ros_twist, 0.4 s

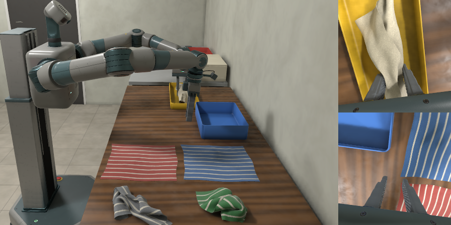R 712 -286 128, -9 0 -100, -1 -100 1, 40. L 715 328 31, 0 0 -100, -100 2 0, 36. Base. Camera 593 -1603 676, 2 93 -37, 100 -1 2

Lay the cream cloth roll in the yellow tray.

right_twist: {linear: {x: 0.000, y: 0.000, z: 0.000}, angular: {x: 0.00, y: 0.00, z: 0.00}}
right_gripper: {position: 0.040}
left_twist: {linear: {x: 0.001, y: 0.000, z: -0.015}, angular: {x: 0.00, y: 0.00, z: 0.00}}
left_gripper: {position: 0.031}
cmd_vel: {linear: {x: 0.000, y: 0.000}, angular: {z: 0.000}}
